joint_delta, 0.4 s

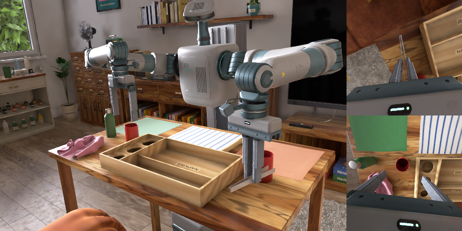R joints 100 15 -85 98 -80 98 -96, 558 -21 140, 1 0 -100, 0 100 0, 128. L joints 114 73 -117 83 99 -87 4, 561 593 83, 1 1 -100, -8 -100 -1, 15. Torso joints 526. Base. Camera 1150 982 460, -62 -73 -28, -75 66 -6

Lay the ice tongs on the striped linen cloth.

R499500499500499499500500 L569505514556511424555495 T501
